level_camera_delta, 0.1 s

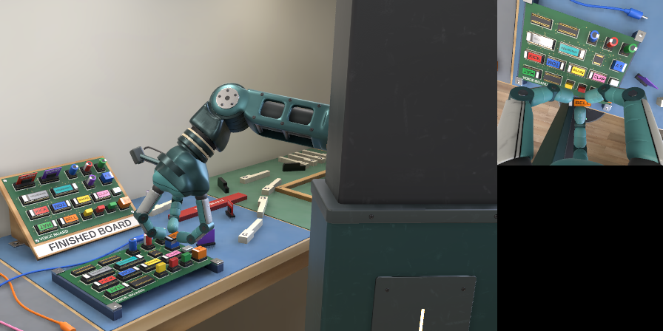R -122 391 886, -18 98 5, 81 12 57, 21, tips 0 -20 135, 15 9 136, -16 9 137. Base. Camera 469, 1 28 96, 100 -2 0

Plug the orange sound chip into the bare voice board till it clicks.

R464518464492525486486t500500500i498498498m504498498 B500500500
